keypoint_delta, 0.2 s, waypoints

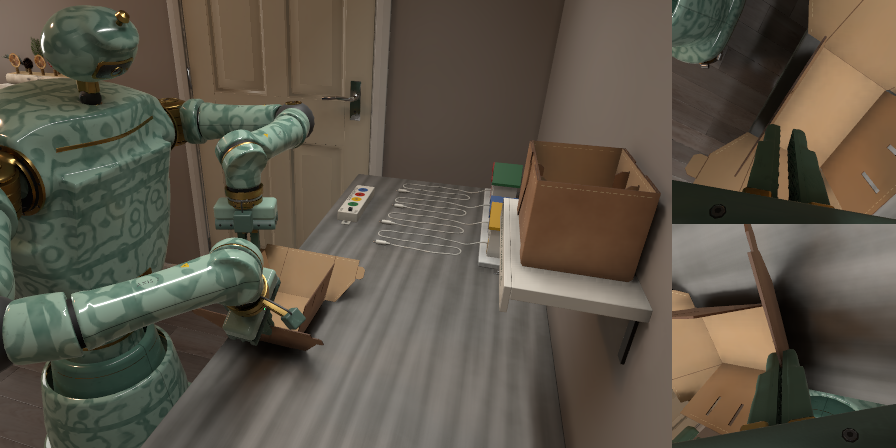R -117 523 666, 10 85 52, -28 52 -81, 1. L -164 474 816, 1 100 -1, 100 -1 -1, 9. Base. Camera 606, 0 44 90, 100 -1 0

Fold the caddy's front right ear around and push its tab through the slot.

R508488524489518471491510476 L471494490503499510494499489 B500500500
